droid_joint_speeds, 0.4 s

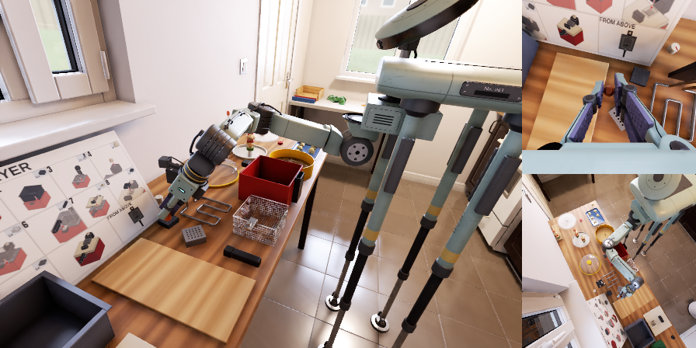R joints -13 102 -86 88 67 -93 -93, 652 503 123, 55 13 -83, 22 -97 -1, 17. Torso joints 618. Base. Camera 248 925 546, 29 -83 -48, -93 -37 7

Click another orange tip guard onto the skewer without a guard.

[0.67, 0.10, 0.30, 0.70, 0.19, -0.20, 0.13, 1.00, 0.001, 0.000, 0.000, 0.000]
